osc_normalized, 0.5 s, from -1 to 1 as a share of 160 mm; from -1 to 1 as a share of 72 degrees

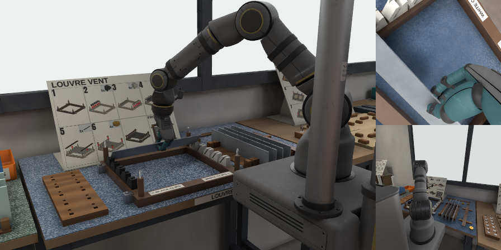R 488 233 73, 67 5 -74, -74 1 -67, 0, tips 11 33 103, 20 44 105, 5 44 105. Base. Camera -467 687 421, 83 -49 -26, -51 -86 -1

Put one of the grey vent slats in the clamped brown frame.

[0.082, 0.013, -0.087, -0.012, -0.005, -0.005, 0.99, 0.007, -0.004, 0.005, 0.000, 0.000, 0.000, 0.000, 0.000, 0.000, 0.000, 0.000, 0.000]
